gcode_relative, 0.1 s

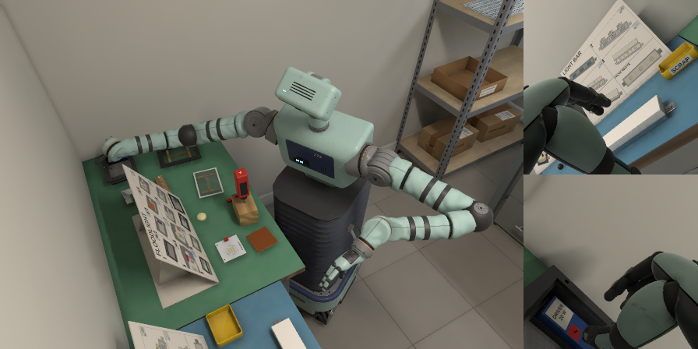R 394 -800 70, -18 -32 -93, -48 -80 36, 20, tips 13 17 105, 13 63 105, 5 36 62. L 464 265 120, 45 -12 -89, -86 23 -46, 81, tips 13 10 103, 18 -89 104, 3 -89 105. Base. Camera 1037 457 1165, -56 -42 -71, -56 83 -4

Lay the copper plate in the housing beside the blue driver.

T1 G91 G1 X0.0 Y0.0 Z0.0 A0.0 B0.0 C0.0 S46.0
T1 M100 (thumb) -0.5 -13.4 -1.0
T1 M100 (index) 1.0 14.2 -3.0
T1 M100 (middle) -1.0 10.0 13.9
